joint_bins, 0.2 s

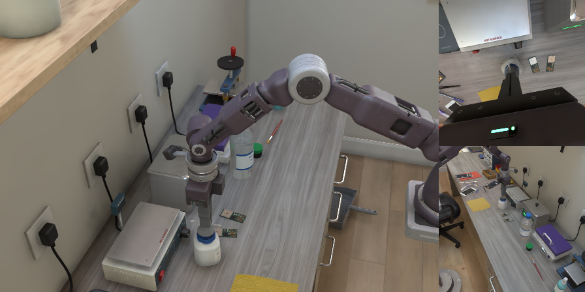R joints -11 58 5 74 -5 48 14, 609 68 127, 0 0 -100, 5 -100 0, 1. Camera 305 865 984, 25 -76 -60, -95 -30 -3

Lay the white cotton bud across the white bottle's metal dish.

128 130 128 128 128 127 128 0
